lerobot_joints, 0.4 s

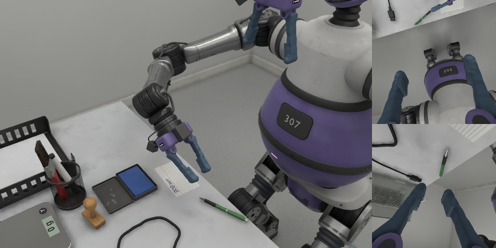R joints 73 26 -70 81 -69 69 -55, 525 1 105, -16 73 -66, -98 -21 0, 30. L joints 147 13 -106 82 -35 98 -115, 375 35 404, 0 0 -100, 0 -100 0, 100. Torso joints 144. Camera 910 467 697, -48 -64 -60, -80 59 1
{"right_j1.pos": 73.0, "right_j2.pos": 25.9, "right_j3.pos": -70.3, "right_j4.pos": 81.1, "right_j5.pos": -68.8, "right_j6.pos": 68.9, "right_j7.pos": -55.2, "right_grip.pos": 30, "left_j1.pos": 147.0, "left_j2.pos": 13.0, "left_j3.pos": -106.0, "left_j4.pos": 82.2, "left_j5.pos": -35.5, "left_j6.pos": 98.1, "left_j7.pos": -115.0, "left_grip.pos": 100, "t1.pos": 144.4}

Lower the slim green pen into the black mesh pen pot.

{"right_j1.pos": 72.2, "right_j2.pos": 20.7, "right_j3.pos": -72.8, "right_j4.pos": 76.5, "right_j5.pos": -69.6, "right_j6.pos": 73.1, "right_j7.pos": -62.9, "right_grip.pos": 30, "left_j1.pos": 147.1, "left_j2.pos": 13.0, "left_j3.pos": -106.0, "left_j4.pos": 82.3, "left_j5.pos": -35.5, "left_j6.pos": 98.1, "left_j7.pos": -114.9, "left_grip.pos": 100, "t1.pos": 144.4}
